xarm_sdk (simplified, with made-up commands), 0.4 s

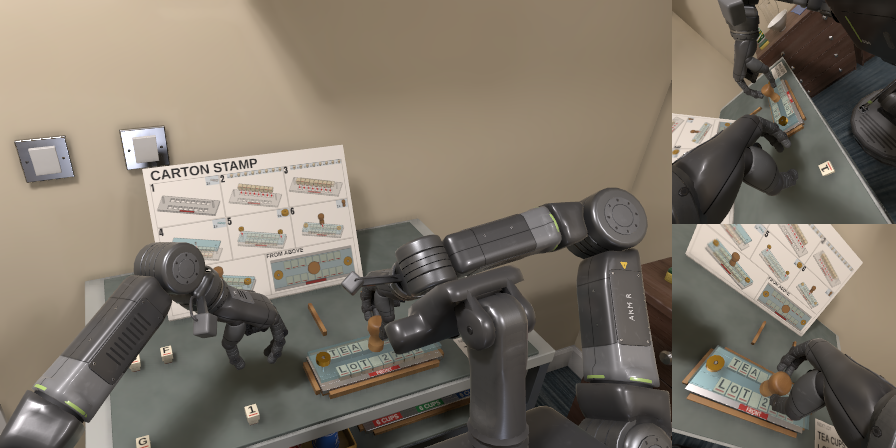R 450 -20 102, 1 0 -100, 100 -9 1, 35, tips 15 21 124, 24 71 125, 6 72 125, -10 43 56, -22 42 51. L 437 202 109, 0 0 -100, -8 100 0, 33, tips 15 -23 124, 24 -71 126, 7 -71 126, -10 -41 65, -21 -39 59. Base. Camera -158 330 723, 78 -34 -52, -38 -93 4
right.set_servo_cartesian([450.0, -20.2, 101.8, 179.6, -0.1, 84.8])
right.set_gripper_position(313)
right.move_thumb(14.7, 21.0, 124.4)
right.move_index(23.6, 71.1, 125.4)
right.move_middle(6.2, 71.6, 125.4)
right.move_ring(-10.2, 42.8, 56.1)
right.move_little(-21.9, 41.7, 50.7)
left.set_servo_cartesian([437.3, 202.0, 109.4, -180.0, 0.1, -175.6])
left.set_gripper_position(296)
left.move_thumb(15.0, -22.6, 124.3)
left.move_index(23.7, -71.0, 125.8)
left.move_middle(6.5, -71.1, 125.6)
left.move_ring(-10.2, -40.7, 65.4)
left.move_little(-21.4, -39.5, 59.4)
base.move(0.0, 0.0, 0.0)

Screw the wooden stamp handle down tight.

right.set_servo_cartesian([449.3, -21.6, 101.1, 179.5, -0.5, 136.8])
right.move_thumb(14.6, 21.4, 124.3)
right.move_middle(6.2, 71.8, 125.3)
right.move_ring(-10.2, 41.8, 58.0)
right.move_little(-21.9, 40.7, 53.7)
left.set_servo_cartesian([437.3, 202.1, 109.6, -180.0, 0.1, -175.6])
left.move_thumb(15.2, -22.5, 124.3)
left.move_middle(6.5, -71.2, 125.6)
left.move_ring(-10.3, -40.8, 65.4)
left.move_little(-21.0, -39.5, 59.3)
base.move(-0.1, 0.0, 0.0)
